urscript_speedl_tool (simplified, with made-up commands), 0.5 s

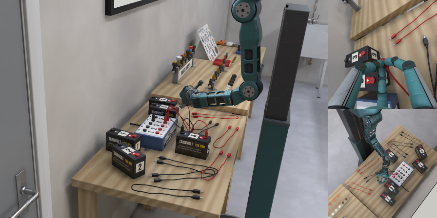R 171 759 1889, -3 66 75, 37 70 -61, 5, tips 0 -4 150, 12 7 151, -12 7 151. Base. Camera 888, 3 39 92, 100 -6 0

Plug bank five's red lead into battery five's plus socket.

speedl(in_tool([-0.072, -0.109, -0.060, -0.51, -0.02, 0.57]), a=5)
rq_move(255)
set_thumb([0.000, -0.002, 0.001])
set_index([-0.002, 0.002, -0.002])
set_middle([0.002, 0.002, -0.002])
set_base([0.000, 0.000, 0.000])
